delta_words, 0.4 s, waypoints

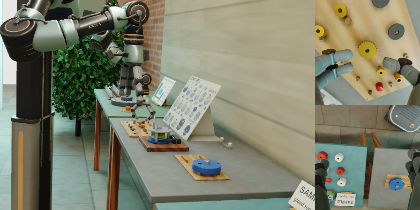R -64 170 1102, 3 100 0, -36 1 93, 126, tips 0 -75 146, 12 74 147, -12 74 147. L -54 461 2076, 0 100 0, -94 0 35, 44, tips 0 31 130, 12 -29 130, -12 -30 130. Base. Camera 519, 1 18 98, 100 -7 0

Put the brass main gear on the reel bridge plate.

R right 0t500500500i500500500m500500500 L down 42 open 1t500500500i500500500m500500500 B500500500
